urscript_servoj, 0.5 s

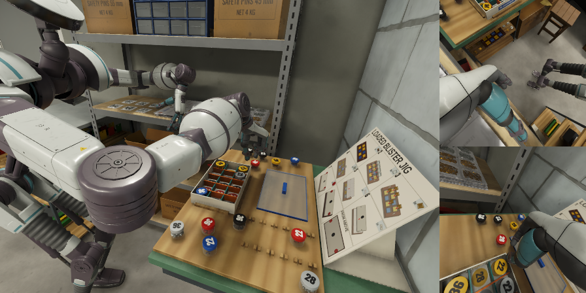R joints 107 32 -78 98 57 -67 44, 805 20 945, -2 4 -100, 91 42 0, 8, tips 21 38 153, 23 78 155, 9 54 92. L joints 57 77 -22 130 105 -104 20, 382 347 985, -73 14 -67, -51 53 67, 119, tips 21 14 152, 30 -130 154, 6 -130 154. Torso joints 409. Base. Camera 645 -735 1352, 3 90 -44, 100 -2 4
servoj([1.8600, 0.5641, -1.3649, 1.7185, 0.9974, -1.1651, 0.7654]) # right
rq_move(237) # right
set_thumb([0.021, 0.038, 0.153]) # right
set_index([0.023, 0.078, 0.155]) # right
set_middle([0.009, 0.054, 0.092]) # right
servoj([0.9897, 1.3460, -0.3899, 2.2654, 1.8373, -1.8111, 0.3409]) # left
rq_move(0) # left
set_thumb([0.021, 0.014, 0.152]) # left
set_index([0.030, -0.130, 0.154]) # left
set_middle([0.006, -0.130, 0.154]) # left
set_torso([0.409])
set_base([0.000, 0.000, 0.0000])

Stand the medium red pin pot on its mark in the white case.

servoj([1.8674, 0.4848, -1.3532, 1.5766, 1.0133, -1.1439, 0.6987]) # right
set_thumb([0.021, 0.039, 0.153]) # right
set_index([0.023, 0.079, 0.155]) # right
set_middle([0.009, 0.054, 0.093]) # right
servoj([0.9888, 1.3472, -0.3893, 2.2659, 1.8383, -1.8095, 0.3411]) # left
